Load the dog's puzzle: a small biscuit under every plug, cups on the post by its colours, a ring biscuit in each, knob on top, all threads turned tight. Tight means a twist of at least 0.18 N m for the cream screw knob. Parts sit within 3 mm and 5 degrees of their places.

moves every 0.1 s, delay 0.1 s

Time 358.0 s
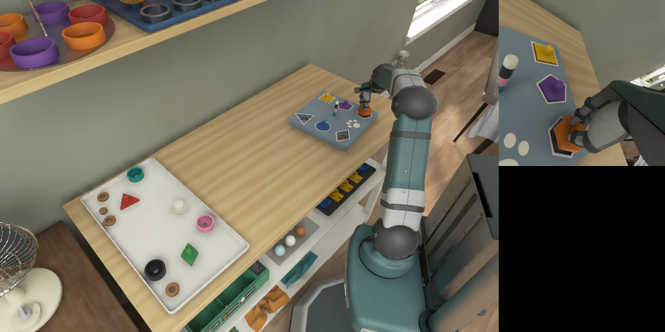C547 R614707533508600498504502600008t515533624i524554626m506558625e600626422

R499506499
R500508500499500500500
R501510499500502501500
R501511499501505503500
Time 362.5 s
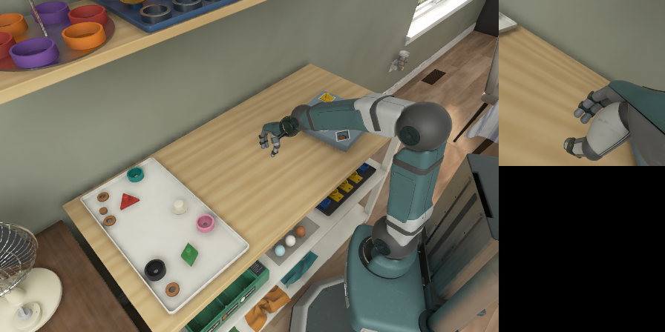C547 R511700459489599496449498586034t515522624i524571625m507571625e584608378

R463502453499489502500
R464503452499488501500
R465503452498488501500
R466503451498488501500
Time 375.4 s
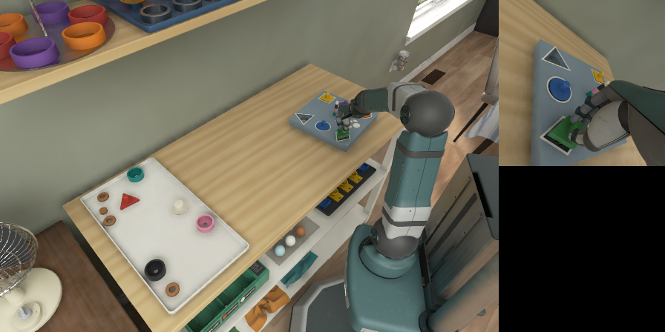C547 R586707498509599504485497599008t515535624i524558626m506559624e591610392

R500509499
R500511500499502501500
R502511501497505503500
R503512501495508506500
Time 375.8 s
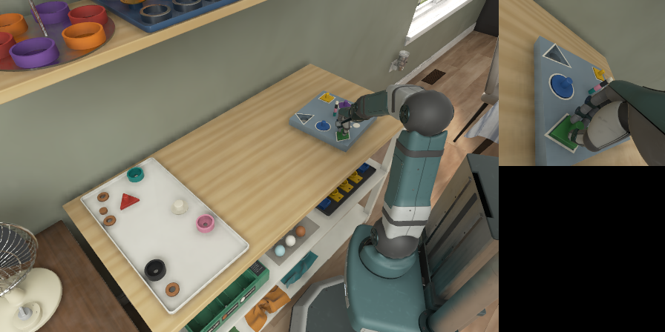C547 R586711497507600505488496599008t515535624i524558626m506559624e591610393

R503514501494510507500
R503513501492507504500
R502514500492503501500
R502514498499501500500
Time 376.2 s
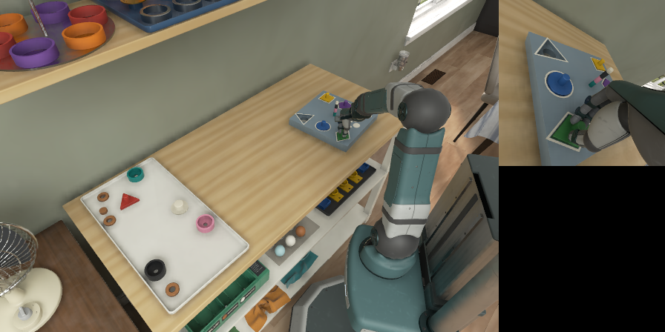C547 R586712498500600497499503600008t514534624i524556625m506559624e591611396

R502514496506500500500
R502514496505500500500
hold
hold
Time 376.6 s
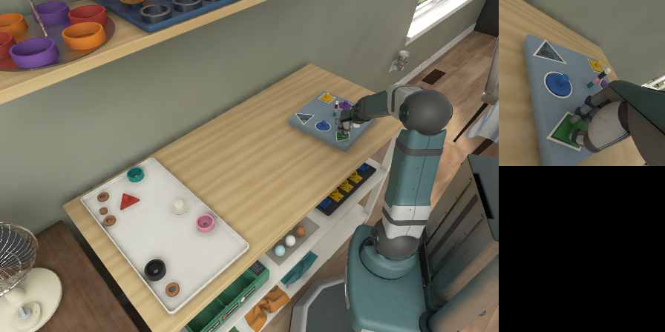C547 R587713497500600503499497600008t514535624i524557626m506560625e591611395

R501508499t501506499i499497499m500497499
R501503499t500502500i500499500m500499500
R501502499t500499500i500501500m500501500
R501501499t500496500i500503500m500503500
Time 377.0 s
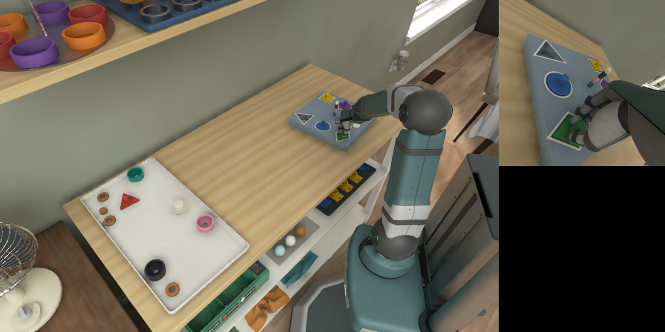C547 R587712497500600502499498600009t514535624i524558626m506561625e591611394

R501494500t500494500i500505500m500505500
R501487500
R501483500i500504500m500502500
R501484500t501498500i500504500
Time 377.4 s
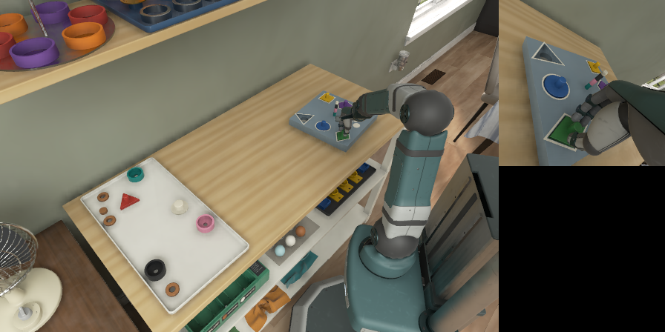C547 R587709497500600502499498600019t514530624i524562626m506565625e591610393

R500490500
hold
R500500500
hold
hold
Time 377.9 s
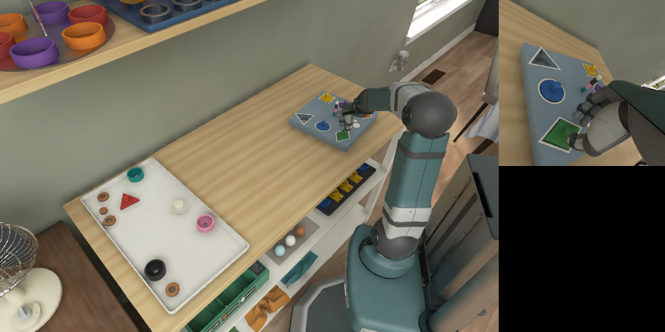C547 R587705497500600502499498600022t515529624i524566626m506565625e591610391

hold
R500498500
R500493500e500493500
R500486500e500485500
R500480500e500480500
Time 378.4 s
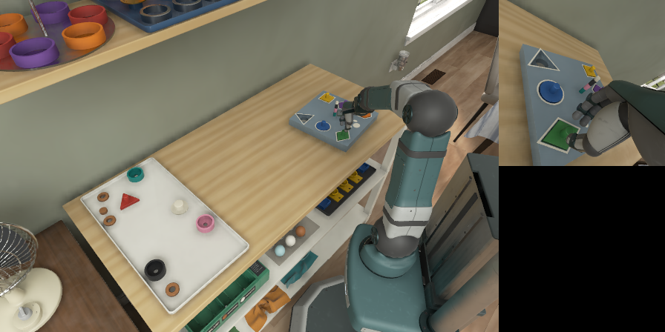C547 R587703497500600502499498600022t515529624i524566626m506565625e591609390

R500476500e500479498
R500475500e500479498
R500478500e500479499
R500479500e500479499
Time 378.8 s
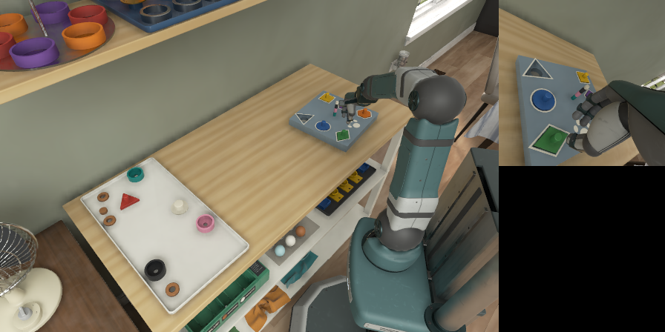C547 R587693497500600502499498600022t515529624i524566626m506565625e591600390

R500481500e500480500
R500481500e500480500
R500480500e500480500
R500481500e500480500
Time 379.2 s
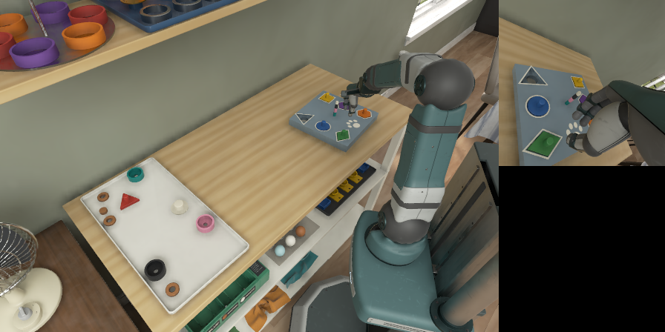C547 R587684497500600502499498600022t515529624i524566626m506565625e591591390

R500481500e500480500
R500481500e500480500
R500482500e500480501
R500488500e500482503
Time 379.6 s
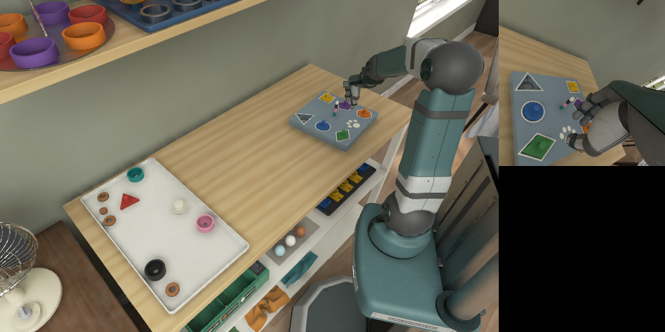C547 R587676497500600502499498600022t515529624i524566626m506565625e591582390

hold
hold
hold
R500498500
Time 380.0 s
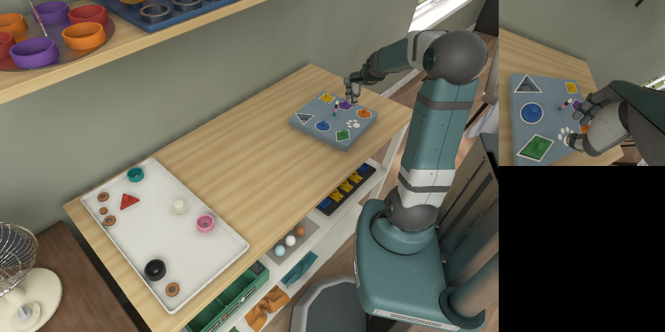C547 R587674497500600502499498600022t515529624i524566626m506565625e591578391

hold
B500500501
B500500508
B500500520
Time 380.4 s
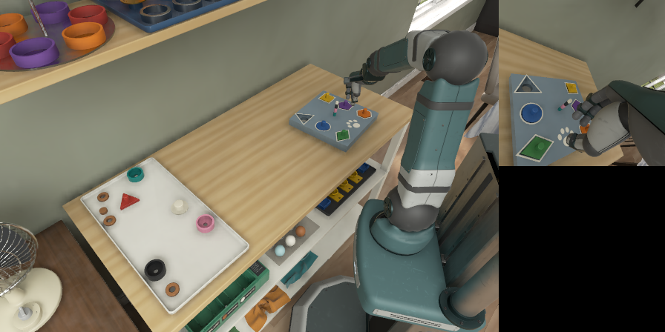C547 R587674497500600502499498600022t515529624i524566626m506565625e591578391

B500500535
B500500549
R499500499 B500500560
B500500567
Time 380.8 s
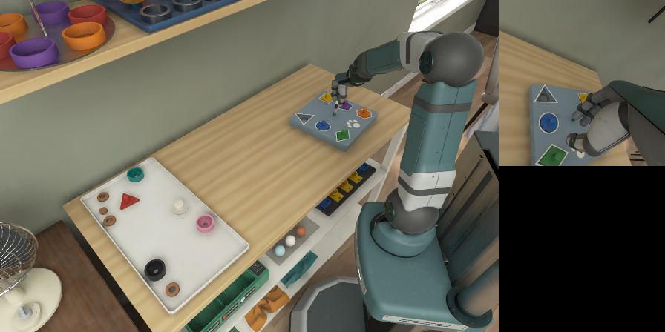C547 R571674494500600502488498599022t515529624i524566626m506565625e589578389

B500500572
B500500574
B500500573
B500500569
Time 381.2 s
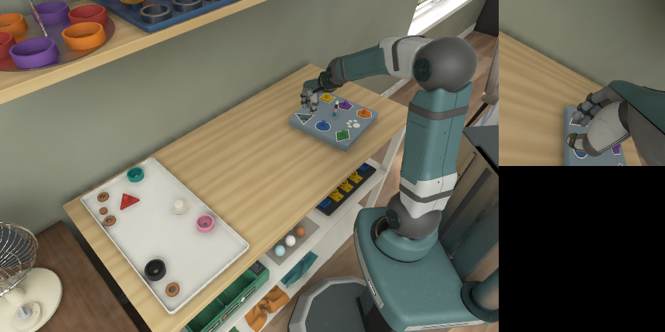C547 R544674483499600502466498594022t515529624i524566626m506565625e584578385

B500500562
B500500551
B500500539
B500500525
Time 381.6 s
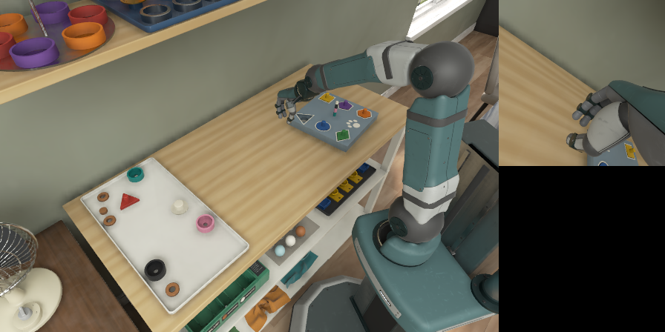C547 R525674471499600502451498587022t515529624i524566626m506565625e581578380

R500500501 B500500511
B500500503
B500500501
R500499500 B500500503
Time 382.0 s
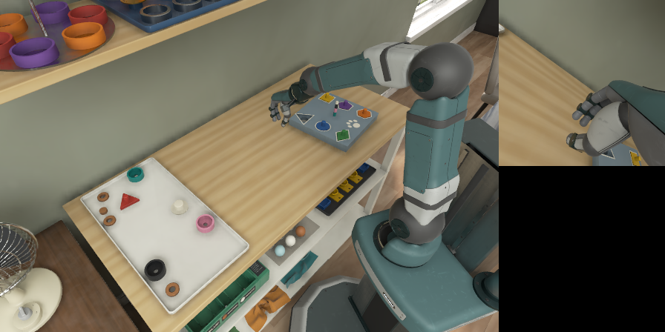C547 R521674468499600502448498585022t515529624i524566626m506565625e580578379

B500500505
B500500507
B500500508
B500500510
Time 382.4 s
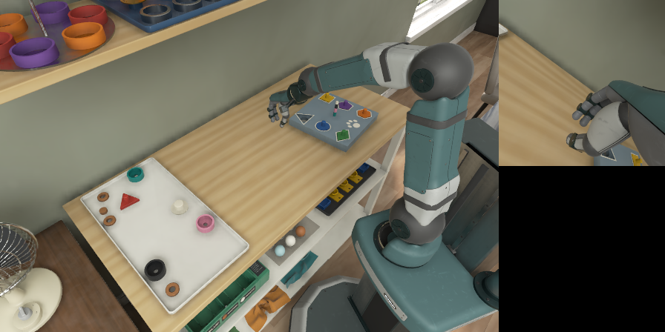C547 R520674467499600502446498584022t515529624i524566626m506565625e580578379

B500500511
B500500512
B500500513
B500500514
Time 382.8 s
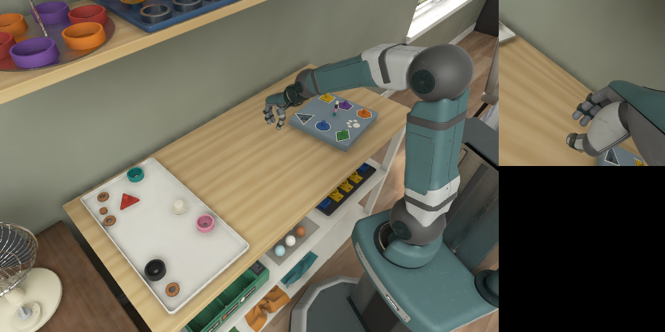C547 R516674464499600501444498583022t515529624i524566626m506565625e580578378

B500500515
B500500516
B500500517
B500500517
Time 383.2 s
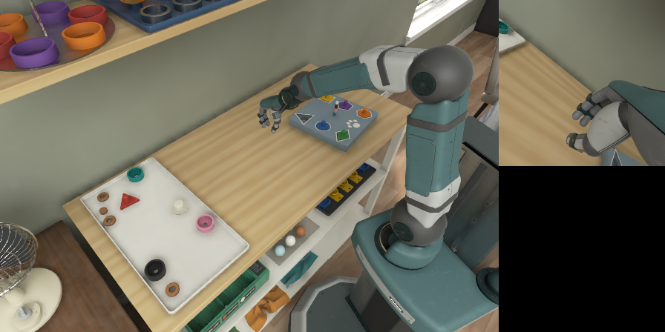C547 R512674460499600501440498580022t515529624i524566626m506565625e579578377

B500500517
B500500517
B500500518
B500500518
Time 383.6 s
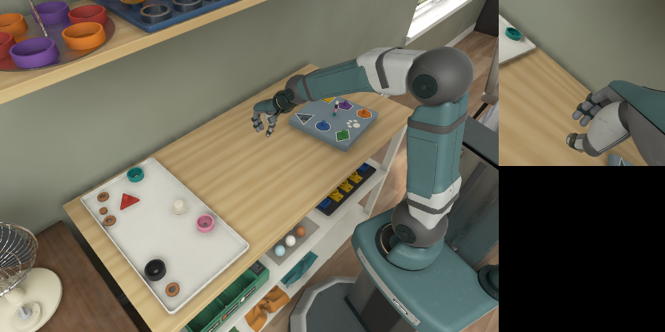C547 R507673455499600501436498577022t515529624i524566626m506565625e579578375

B500500518
B500500517
B500500517
B500500516
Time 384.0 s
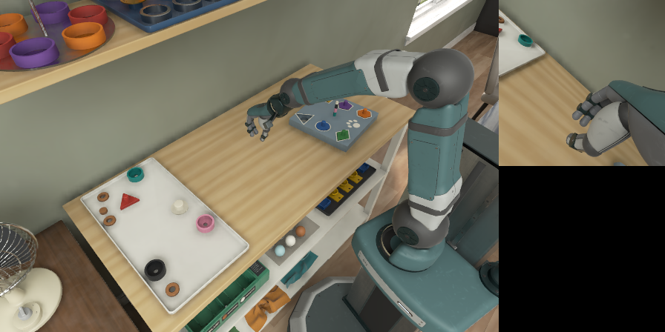C547 R502673449499600501432498573022t515529624i524566626m506565625e578578374

B500500516
B500500515
B500500514
B500500513
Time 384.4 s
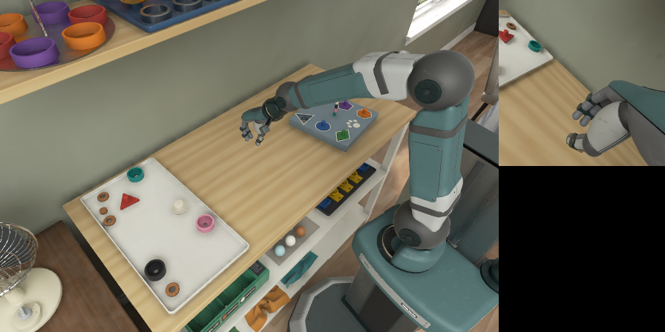C547 R499673444499600501428498570022t515529624i524566626m506565625e578578373

B500500512
B500500511
B500500509
B500500508
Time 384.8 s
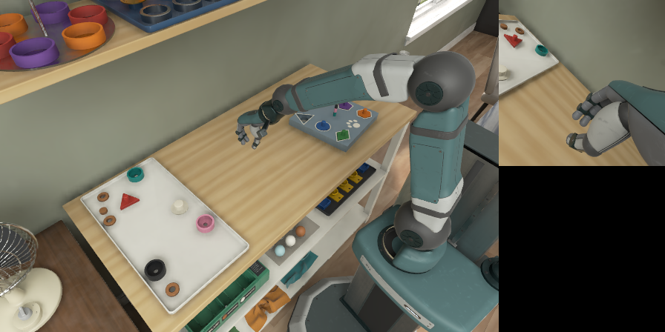C547 R496673440499600501426498567022t515529624i524566626m506565625e577578372

B500500507
B500500505
B500500503
B500500502
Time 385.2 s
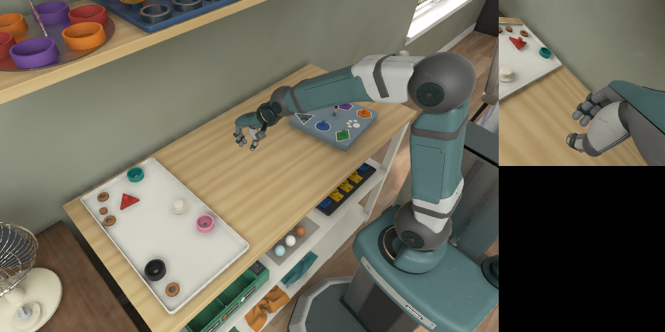C547 R495673438499600501425498566022t515529624i524566626m506565625e577578371

hold
hold
hold
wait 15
B499500498
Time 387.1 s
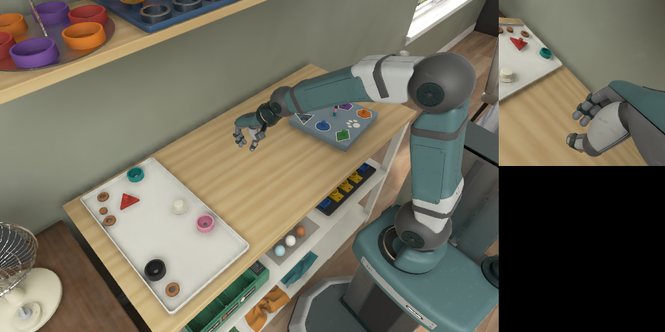C547 R494673438499600501425498566022t515529624i524566626m506565625e577578371

B497500490
B494500478
R501500501 B491500464
B487501452
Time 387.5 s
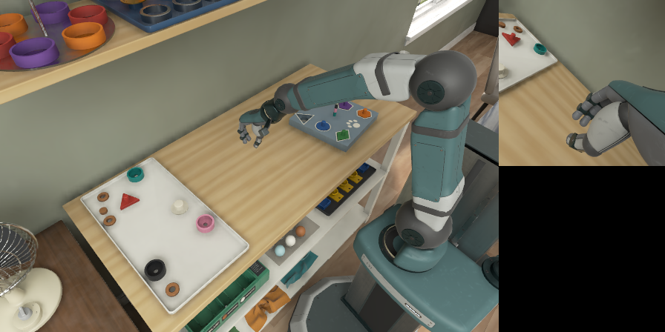C547 R499674444499600501427498569022t515529624i524566626m506565625e579578372

B484501442
R501500501 B482501435
B481501429
B479501424
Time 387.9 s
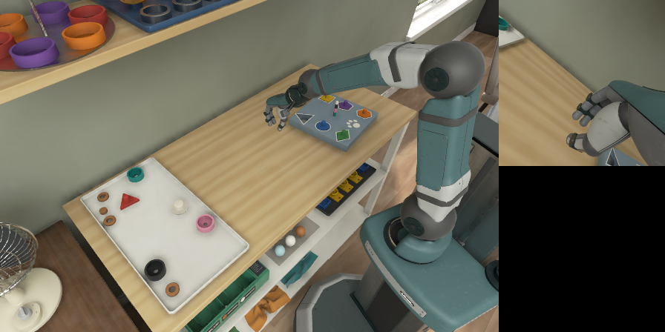C547 R521674466499600502441498581022t515529624i524566626m506565625e586578380

B479502424
B479502424
B480501429
R500500500500500500500 B482501436
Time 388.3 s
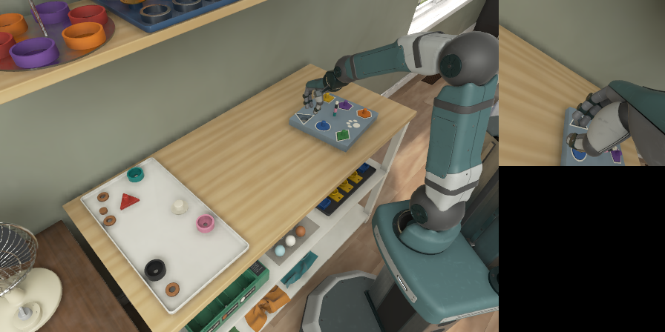C547 R554674487499600502461498592022t515529624i524566626m506565625e598578389

B485501443
B487501452
R499499499 B490501465
B494500478
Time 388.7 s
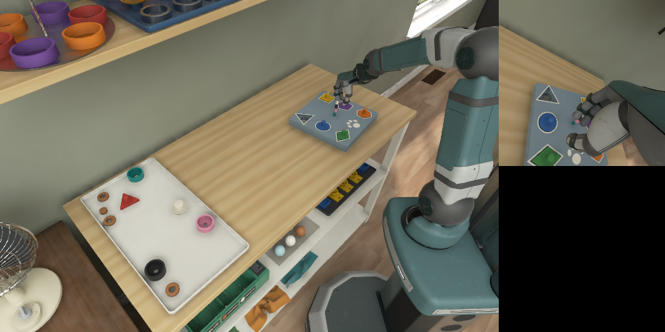C547 R580674497500600502476498597022t515529624i524566626m506565625e608578394

R499500500 B497500490
R499501500 B499500503
R500500500 B500500516
B501500529
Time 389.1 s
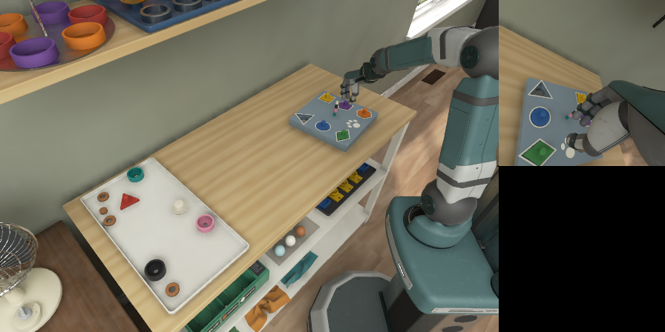C547 R583674498499600502478498598022t515529624i524566626m506565625e610578395

R499500499 B500500540
B500500550
R500500500 B500500559
B500500566
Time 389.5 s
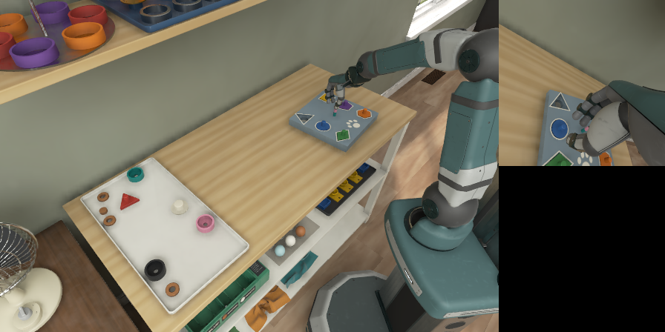C547 R567674490499600502466498594022t515529624i524566626m506565625e608578392

R499500500 B500500572
B500500576
B500500577
B500500577
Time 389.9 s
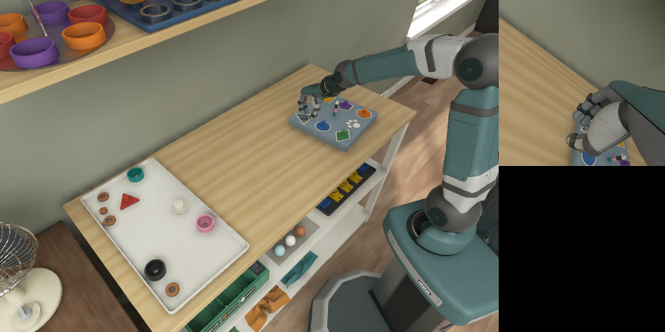C547 R543674474499600501446498584022t515529624i524566626m506565625e604578387

B500500576
B500500572
B500500566
B500500558
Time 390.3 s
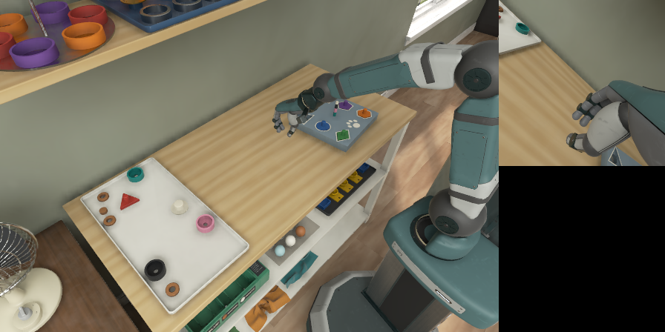C547 R523674452499600501429498570022t515529624i524566626m506565625e602578381

B500500548
B500500538
R500500500 B500500527
B500500515
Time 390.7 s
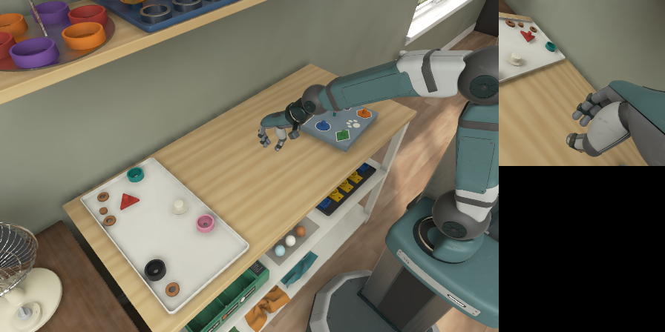C547 R513674437498600501420498560022t515529624i524566626m506565625e601578376

R500500501 B502500505
B510500500
B523500499
B536500499
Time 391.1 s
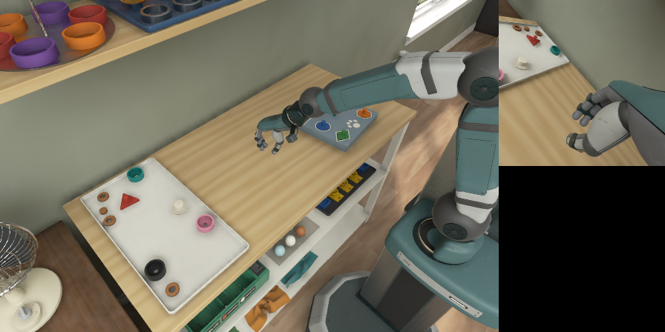C547 R510673434498600501419498558022t515529624i524566626m506565625e599578375

B547500499
B555500500
B560500500
B563500501
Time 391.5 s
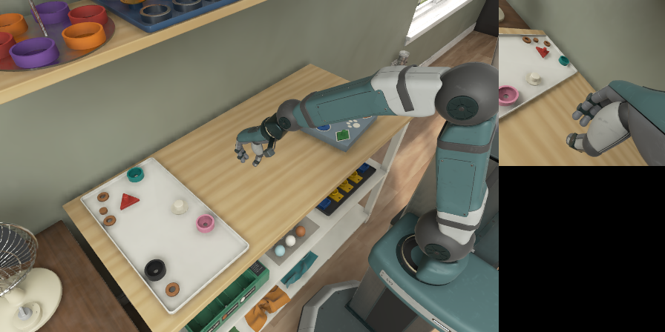C547 R494673419498600501419498558022t515529624i524566626m506565625e585578362

B563500501
R501500500 B562500501
B556500501
B548500500
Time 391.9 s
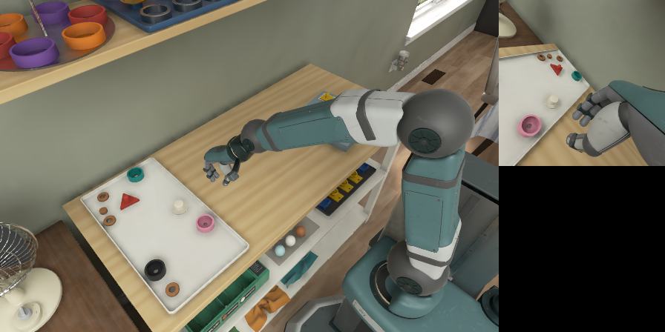C547 R473674401499600501419498558022t515529624i524566626m506565625e565578344

B538500500
B526500500
B513500500
hold
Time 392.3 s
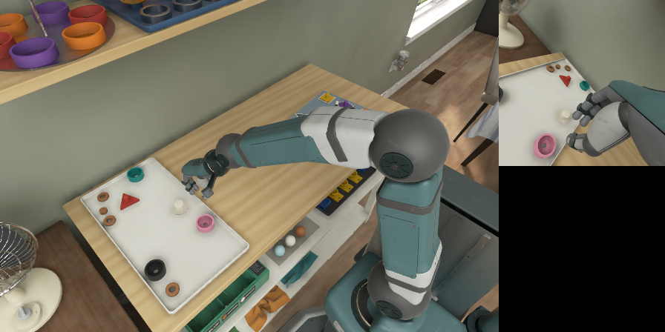C547 R462674391499600501419498558022t515529624i524566626m506565625e552578333

hold
hold
hold
hold
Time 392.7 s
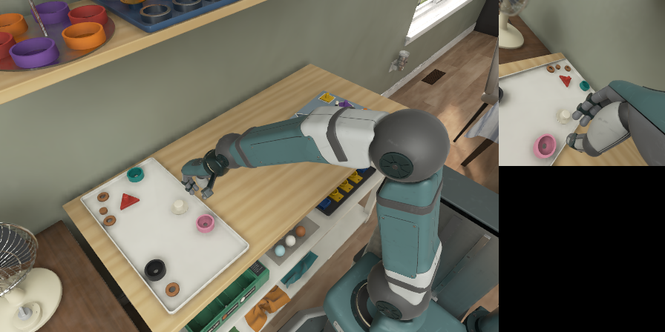C547 R462674391499600501419498558022t515529624i524566626m506565625e551578332

hold
B500500499
B500500496
B501500489
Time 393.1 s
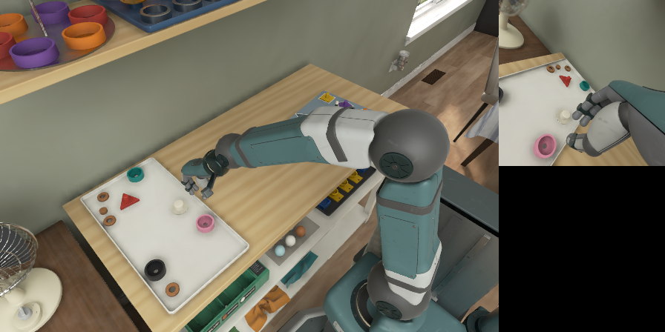C547 R462674392499600501419498558022t515529624i524566626m506565625e551578332

B501500481
B502500473
R500500501 B502500465
B503500458
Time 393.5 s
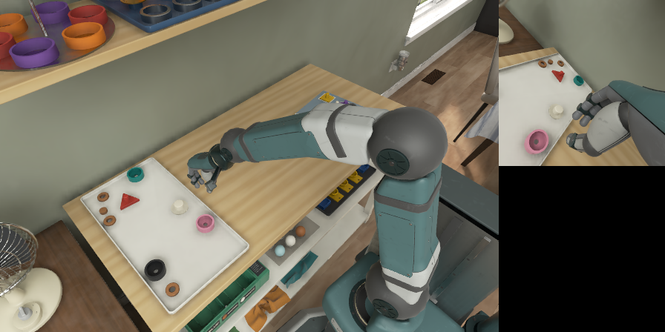C547 R466674399499600501423498563022t515529624i524566626m506565625e551578334

B503500452
B503500447
R501500500 B504500441
B504500436
